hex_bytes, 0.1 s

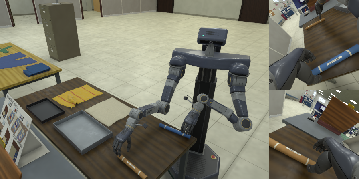R -78 917 912, -5 95 -30, -69 -25 -67, 58, tips 15 11 124, 21 83 126, 4 84 125, -12 84 122, -28 86 109. L 334 922 1128, -14 98 10, 60 0 80, 58, tips 15 -11 124, 21 -83 126, 4 -84 125, -12 -84 122, -28 -86 109. Base. Camera 990, -1 48 88, 100 1 0

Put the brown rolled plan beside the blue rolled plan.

7F27EB8578008008006598008008008008008008008008008008008008008008007FA80E86080080080065C800800800800800800800800800800800800800800800800800800
